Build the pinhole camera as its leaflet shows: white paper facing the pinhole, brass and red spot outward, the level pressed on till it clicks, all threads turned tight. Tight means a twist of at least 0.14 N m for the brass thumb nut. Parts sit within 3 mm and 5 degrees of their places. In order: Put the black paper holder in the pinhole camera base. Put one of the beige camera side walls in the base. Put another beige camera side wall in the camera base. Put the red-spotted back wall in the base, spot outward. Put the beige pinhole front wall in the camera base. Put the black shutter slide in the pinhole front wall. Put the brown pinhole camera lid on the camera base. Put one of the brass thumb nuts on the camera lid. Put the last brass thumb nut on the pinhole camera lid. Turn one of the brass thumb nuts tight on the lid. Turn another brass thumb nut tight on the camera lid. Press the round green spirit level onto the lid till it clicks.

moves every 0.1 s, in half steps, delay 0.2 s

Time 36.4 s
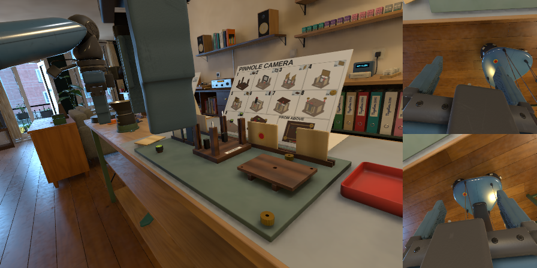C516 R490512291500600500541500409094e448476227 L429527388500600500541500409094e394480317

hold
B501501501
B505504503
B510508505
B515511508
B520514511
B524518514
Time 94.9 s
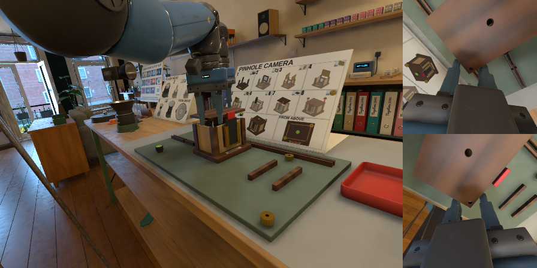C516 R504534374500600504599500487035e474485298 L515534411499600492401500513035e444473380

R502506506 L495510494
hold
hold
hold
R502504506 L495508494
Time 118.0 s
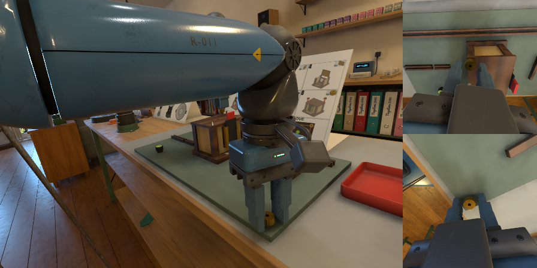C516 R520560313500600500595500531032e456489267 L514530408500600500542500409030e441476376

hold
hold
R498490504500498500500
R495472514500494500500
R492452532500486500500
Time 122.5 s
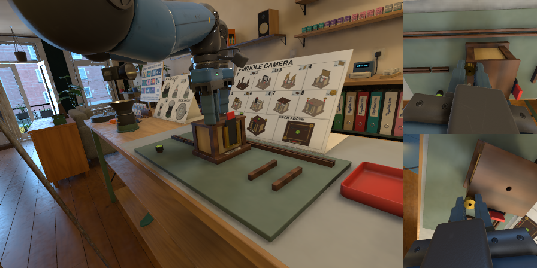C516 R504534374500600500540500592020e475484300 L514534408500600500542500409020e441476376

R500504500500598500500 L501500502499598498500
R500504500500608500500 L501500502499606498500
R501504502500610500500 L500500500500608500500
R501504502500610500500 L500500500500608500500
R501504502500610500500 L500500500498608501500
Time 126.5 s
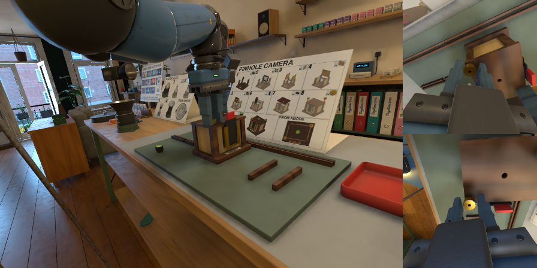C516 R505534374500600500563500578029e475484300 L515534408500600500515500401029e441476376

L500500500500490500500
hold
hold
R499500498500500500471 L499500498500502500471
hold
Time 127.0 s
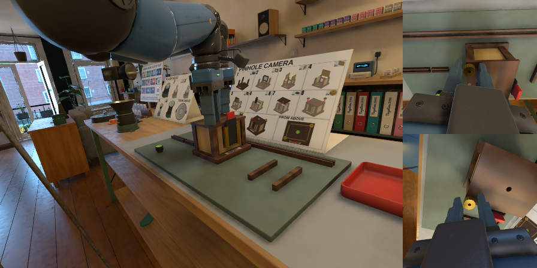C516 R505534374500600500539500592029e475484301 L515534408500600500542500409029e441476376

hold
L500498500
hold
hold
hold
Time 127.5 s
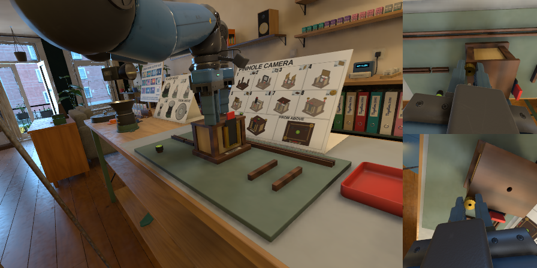C516 R505534374500600500539501592021e475484300 L514534408500600500541500409020e441476376

hold
R500500500500526500500 L500498500500524500500
R500500500500570500500 L500498500500568500500
R500500500500598500500 L500498500500598500500
R500500500499606498500 L500498500500608500500
R501500502499610498500 L500498500500608500500
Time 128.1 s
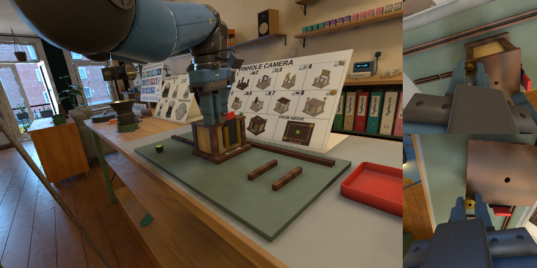C516 R504534374500600500568501573020e475484300 L514534408500600500508500400020e441476376

R501500502500608500500 L500498500500608500500
R501500502502608499500 L500498500499608498500
R500500500500608497500 L500498500499608498500
R500500500500608500500 L500498500500608500500
R500500500500610500500 L500498500500608500500
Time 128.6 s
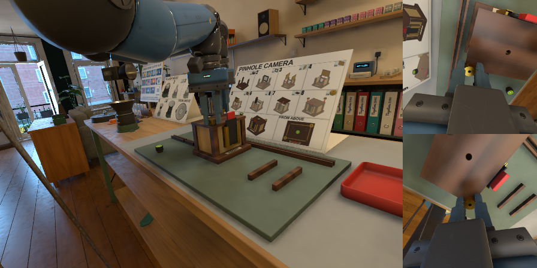C516 R504534374500600500597500478020e475484300 L515534408500600500418500443020e441476376

R500500500499610498500 L500498500500610500500
R500500500499608498500 L500498500500610500500
R502500499500608500500 L500498500500608500500
R502500499500608500500 L500498500500608500500
R502500499499584498500 L500498500500584500500
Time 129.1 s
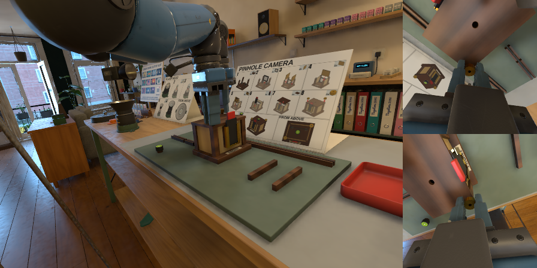C516 R504534374500600500530500404020e475484301 L514534408500600500410500543020e441476376

R500500500499540498500 L500498500500540500500
hold
hold
hold
hold
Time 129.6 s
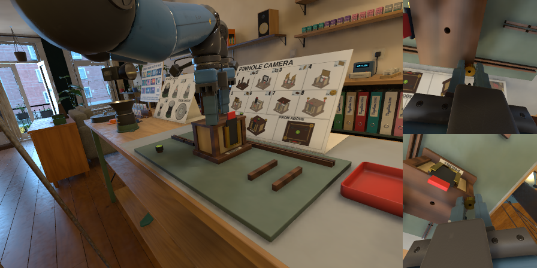C516 R504534374500600500481500402020e475484301 L514534408500600500440500580020e441476376

hold
hold
R499500498500500500500 L502496499
hold
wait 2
R499500498500500500510 L497496500500500500510
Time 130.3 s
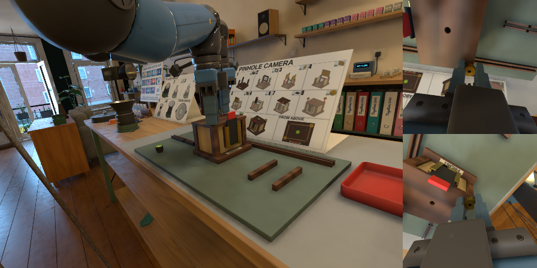C516 R505534374500600500481500402020e475484300 L515534408500600500440500580020e441476376

R499500498500500500509 L497496500500500500509
hold
L500498500
hold
hold
R500498500500474500500 L499500498498474501500
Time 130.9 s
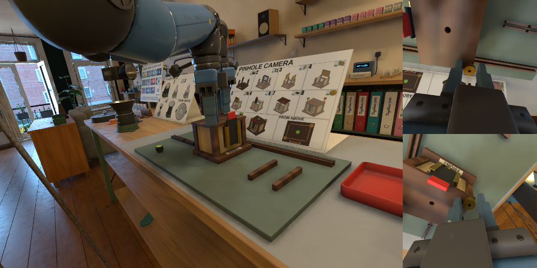C516 R504534374500600500481500402029e475484300 L515534408500600500440500580029e441476376

R500498500500430500500 L499500498500430500500
R500500500500402500500 L500500500500402500500
R500500500500394500500 L500500500500394500500
R500500500500392500500 L500498500500392500500
R500498500500392500500 L499500498500392500500
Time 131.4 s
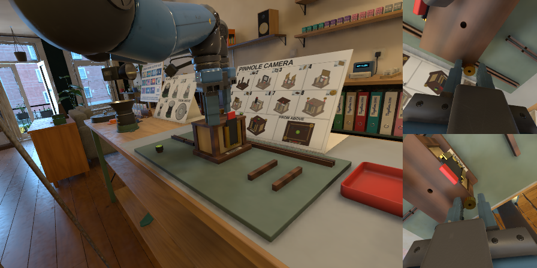C516 R504534374500600500526500404029e475484300 L514534408500600500411500545029e441476376

R500498500500392500500 L500500500501392502500
R500500500500392500500 L500498500501392502500
R500500500498392501500 L500498500500392500500
R499500498498392501500 L499500498500392500500
R500500500500390500500 L500500500500392500500
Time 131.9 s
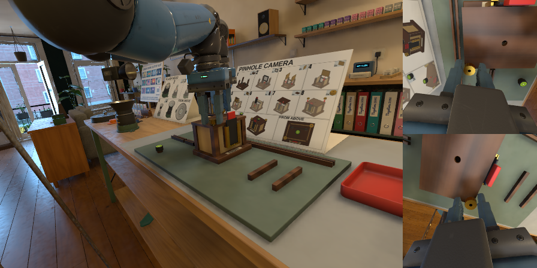C516 R505534374500600500597500474029e475484300 L515534408500600500416500446029e441476376

R500500500500392500500 L500500500500392500500
R499498498500392500500 L500500500500390500500
R499498498501392502500 L499500498501390502500
R500500500500416500500 L499498498501418502500
R500500500500460500500 L500498500500462500500
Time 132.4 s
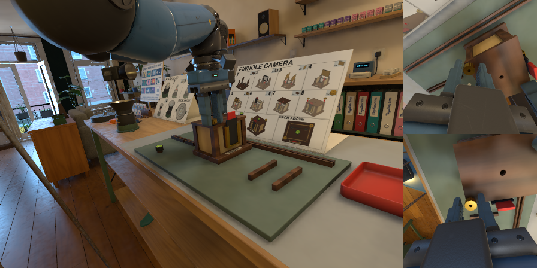C516 R504534374500600500571500571029e475484300 L515534408500600500505500400029e441476376

hold
hold
L500500500500500500500
hold
hold
hold
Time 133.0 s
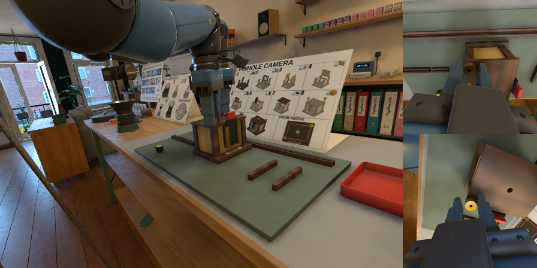C516 R504534374500600500539500592029e475484300 L515534408499600500542500409029e441476376

hold
hold
L497500500
hold
hold
hold
R500500500500500500471 L500500500500500500471
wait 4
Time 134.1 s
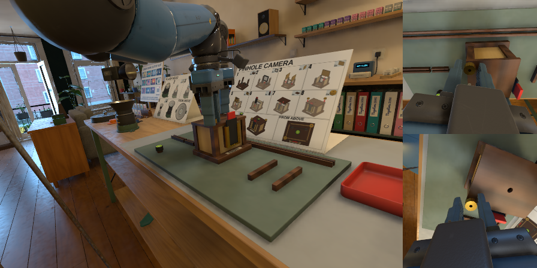C516 R504534374500600500539500592023e475484300 L514534408499600500542500409029e441476376

L500498500
hold
hold
R499498498500524500500 L500498500500524500500
R499498498500570500500 L500498500500570500500
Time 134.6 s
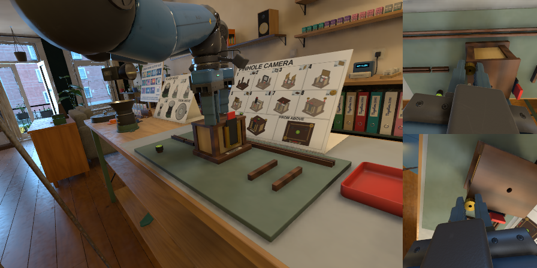C516 R505534374500600500539500592020e475484300 L514534408499600500542500409020e441476376

R499498498500600500500 L500498500499600498500
R499498498499608498500 L500498500499608498500
R499498498499608498500 L500498500500608500500
R499500498500608500500 L500498500500608500500
R500500497500608500500 L500498500500608500500
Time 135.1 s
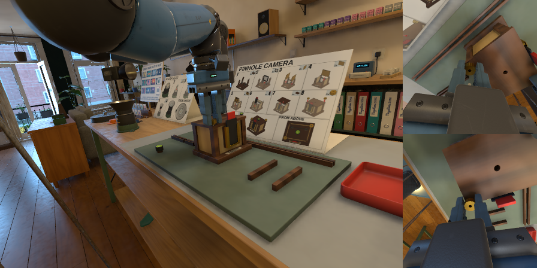C516 R504534374500600500592500539020e475484300 L514534408500600500466500406020e441476376

R499498498499608498500 L500498500500608500500
R499498498499608498500 L499498498499608498500
R499500498500608500500 L499498498499608498500
R502500499500610500500 L499498498500608500500
R500498500499608498500 L499500498500608500500
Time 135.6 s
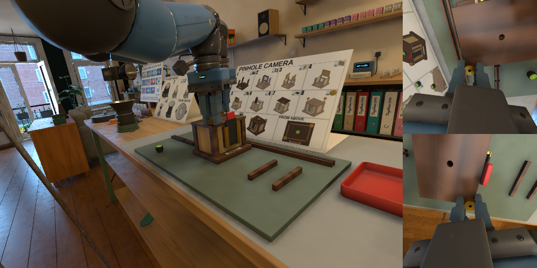C516 R504534374500600500580500440020e475484300 L515534408500600500402500482020e441476376

R500498500499608498500 L499498498498608501500
R500500500500608500500 L499498498498608501500
R500500500500584500500 L499498498500584500500
R500498500500540500500 L499498498500540500500
hold
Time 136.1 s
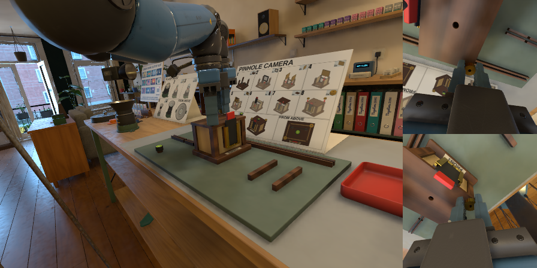C516 R505535374500600500491500400020e475484300 L515534408500600500433500574020e441476376

hold
R500498500500500500510 L497498500500500500510
hold
hold
hold
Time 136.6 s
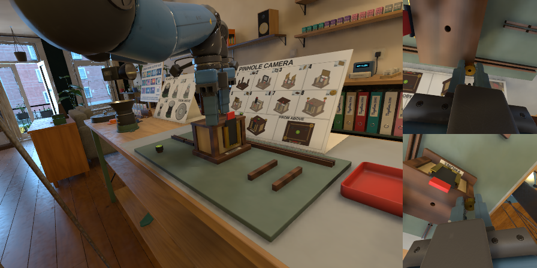C516 R505535374500600500481500402020e475484300 L514534408500600500440500580020e441476376

hold
hold
L500500500
hold
R500500500500492500500 L500500500500492500500
R498500501500454500500 L500500500500454500500
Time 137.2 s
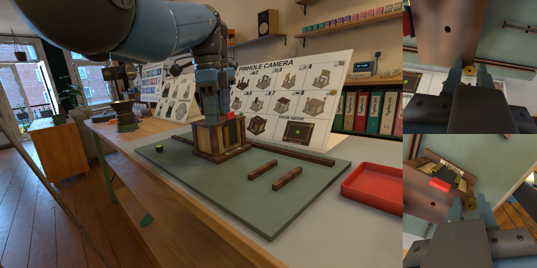C516 R505534374500600500481500402030e475484300 L514534408500600500440500580030e441476376

R498500501500412500500 L500498500500412500500
R499500498500394500500 L500498500500394500500
R499500498500392500500 L500500500500392500500
R500500500500392500500 L500500500500392500500
R500500500500392500500 L500498500500392500500
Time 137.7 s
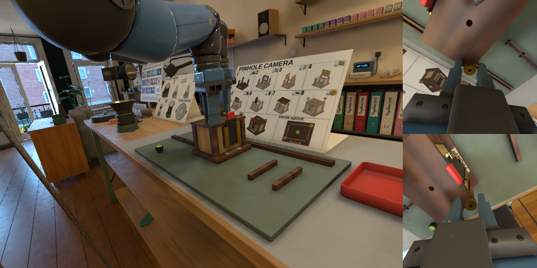C516 R504534374500600500537500407030e475484301 L514534408500600500407500536030e441476376

R500498500500392500500 L499500498501392502500
R500498500500392500500 L499500498501392502500
R500500500500392500500 L500498500500392500500
R499500498500392500500 L500498500500392500500
R499500498500392500500 L500500500500392500500
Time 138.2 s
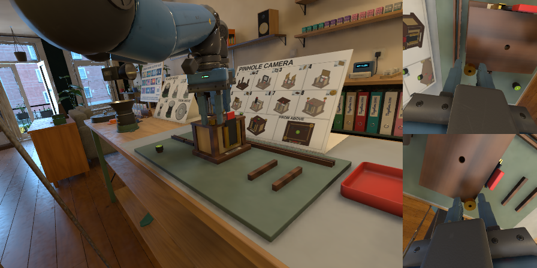C516 R504534374500600500599500485030e475484300 L514534408499600500422500437030e441476376

R500500500500392500500 L500500500500392500500
R500498500498392501500 L499500498500392500500
R500498500498400501500 L499500498501400502500
R500500500500438500500 L500500500501438502500
R500500500500478500500 L500498500500478500500
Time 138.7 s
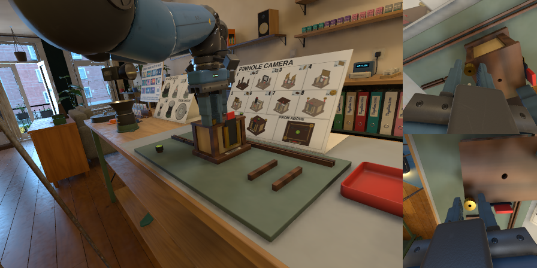C516 R504534374500600499563500578030e475484301 L514534408500600500515500401030e441476376

hold
hold
R499500498500502500470 L500500500500502500470
hold
hold
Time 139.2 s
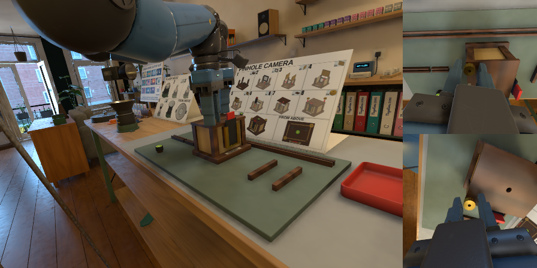C516 R504534374500600499539501592030e475484301 L514534408500600500542500409030e441476376

hold
hold
hold
R501500502502506499500 L500500500500506500500
R501500502502546499500 L500500500500546500500
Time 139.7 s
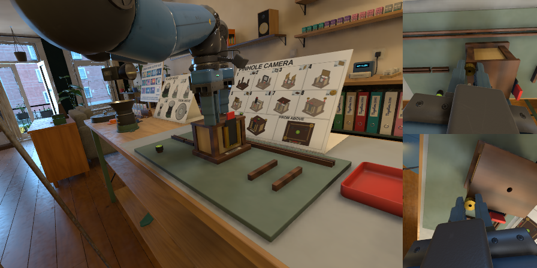C516 R504535374500600499539501592020e475484301 L514534408499600500541500409020e441476376

R500500500500588500500 L500500500500588500500
R500500500500604500500 L500500500499604498500
R500500500500608500500 L500500500499608498500
R501500502500610500500 L500500500500610500500
R501500502500608500500 L500500500500608500500
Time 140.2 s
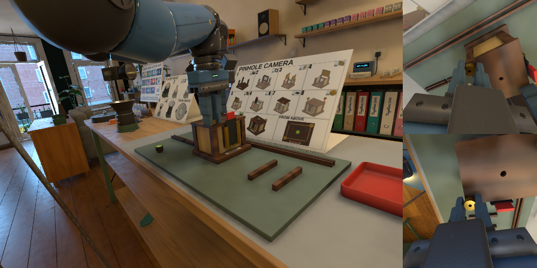C516 R504535374500600499582500558020e475484300 L514534408500600500487500401020e441476376

R501500502499608498500 L500500500500608500500
R501500502499608498500 L500500500500608500500
R501500502500608497500 L500500500500608500500
R501500502502608499500 L500500500498608501500
R501500502500608500500 L501500502498608501500
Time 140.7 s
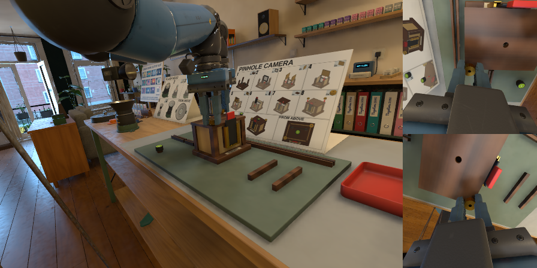C516 R504535374500600499591500458020e475484301 L514534408500600500408500461020e441476376

R500500500500610500500 L501500502500610500500
R500500500499608498500 L500500500499608498500
R502500499499600498500 L500500500499600498500
R502500499500562500500 L500500500500562500500
R500498500500522500500 L500500500500522500500
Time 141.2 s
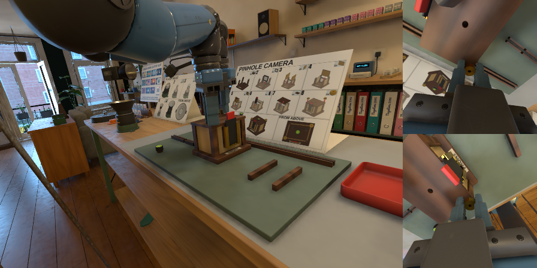C516 R504535374500600500509500400020e475484301 L514534408500600500420500560020e441476376

hold
hold
hold
hold
hold
hold
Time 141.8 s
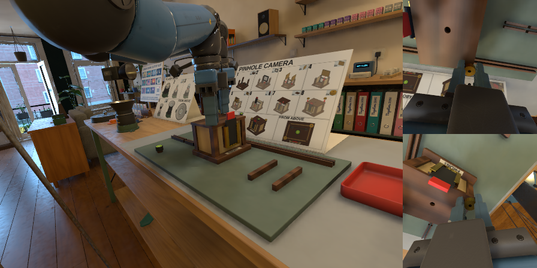C516 R504535374500600500481500402020e475484300 L514534408500600500440500580020e441476376

hold
R500498500500500500510 L500500500500500500510
R500498500500500500509 L500500500500500500509
hold
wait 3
R499498498500474500500 L500498500500474500500
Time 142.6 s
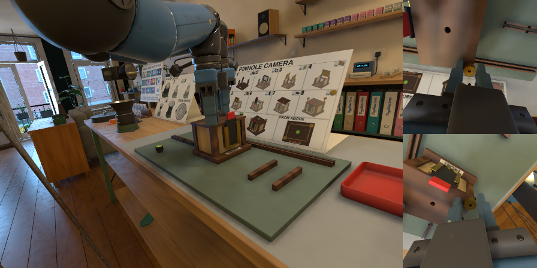C516 R504534374500600500481500402029e475484301 L514534408500600500440500580029e441476376

R499498498500430500500 L500498500500430500500
R500500500500402500500 L500498500500402500500
R500500500500392500500 L500500500500392500500
R500500500500390500500 L500500500500390500500
R500500500500392500500 L500500500501392502500
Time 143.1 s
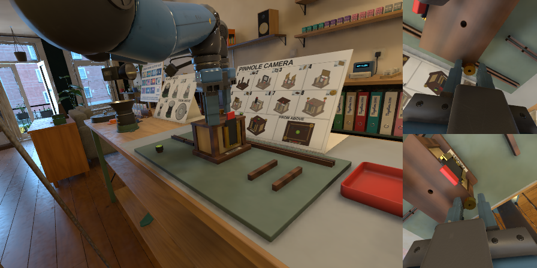C516 R504534374500600500526500403029e475484300 L514534408500600500411500546029e441476376

R500500500500392500500 L499500498501392502500
R499500498500392500500 L499498498500392500500
R499498498500392500500 L500500500500392500500
R500498500500392500500 L500500500500392500500
R500500500498392501500 L500498500500392500500
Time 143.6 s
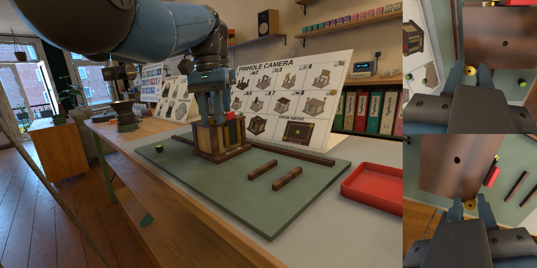C516 R504534374500600500597500474029e475484300 L514534408500600500416500446029e441476376

R500500500498392501500 L500500500501392502500
R500500500501392502500 L500500500501392502500
R500500500501392502500 L500498500500392500500
R500498500500416500500 L499498498500416500500
R500498500500460500500 L499500498500460500500
